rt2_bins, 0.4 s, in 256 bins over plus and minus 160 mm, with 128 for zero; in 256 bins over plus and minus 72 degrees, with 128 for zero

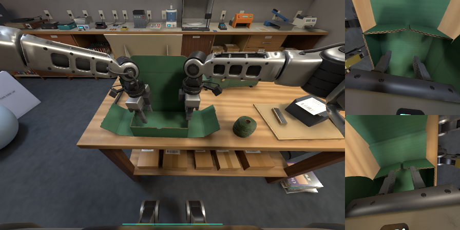R 448 -68 76, -1 0 -100, -100 3 1, 38. L 448 111 64, -2 -14 -99, 98 -20 1, 54. Base. Head 0 49. Camera 116 0 440, 66 0 -75, 0 -100 0

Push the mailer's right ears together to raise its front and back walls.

0 128 128 128 128 128 128 168 127 179 167 132 114 105 220 128 128 128 128 128
